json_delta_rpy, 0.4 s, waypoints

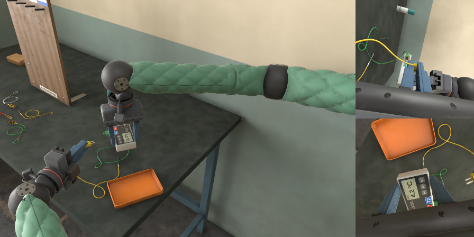R 919 -140 127, -1 0 -100, 70 72 -1, 60. L 1002 -50 128, 12 -99 0, 0 0 100, 7. Camera 504 392 679, 34 -74 -58, -90 -44 4

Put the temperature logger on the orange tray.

{"right": {"position": {"x": 8.9, "y": 34.8, "z": 14.9}, "rotation": {"roll": 0.1, "pitch": 0.1, "yaw": 14.9}, "grip": 0.45}, "left": {"position": {"x": 0.1, "y": -0.1, "z": -0.1}, "rotation": {"roll": -0.4, "pitch": 0.1, "yaw": 0.2}, "grip": 0.00}}
